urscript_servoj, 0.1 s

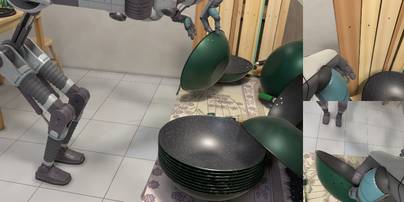R joints 115 -1 -70 52 75 -101 -100, 878 120 919, 48 -26 -84, -73 41 -54, 0, tips 21 55 151, 29 71 154, 5 73 154. L joints 54 54 -24 115 12 -100 124, 727 481 796, 50 -1 -86, -1 -100 0, 60, tips 21 -18 153, 30 -98 155, 5 -99 154. Torso joints 345. Base. Camera 923 -1478 1347, -20 87 -46, 97 23 2
servoj([2.0129, -0.0256, -1.2192, 0.9100, 1.3124, -1.7675, -1.7440]) # right
rq_move(255) # right
set_thumb([0.021, 0.055, 0.151]) # right
set_index([0.029, 0.071, 0.154]) # right
set_middle([0.005, 0.073, 0.154]) # right
servoj([0.9452, 0.9422, -0.4250, 2.0030, 0.2119, -1.7491, 2.1693]) # left
rq_move(126) # left
set_thumb([0.021, -0.018, 0.153]) # left
set_index([0.030, -0.098, 0.155]) # left
set_middle([0.005, -0.099, 0.154]) # left
set_torso([0.345])
set_base([0.000, 0.000, 0.0000])

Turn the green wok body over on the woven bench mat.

servoj([2.0344, -0.0228, -1.2573, 0.8966, 1.3572, -1.7308, -1.5830]) # right
set_thumb([0.025, 0.082, 0.138]) # right
set_index([0.029, 0.048, 0.144]) # right
set_middle([0.006, 0.062, 0.149]) # right
servoj([0.9434, 0.9431, -0.4243, 2.0044, 0.2123, -1.7487, 2.1703]) # left
set_index([0.030, -0.097, 0.155]) # left
set_base([0.000, 0.000, 0.0001])
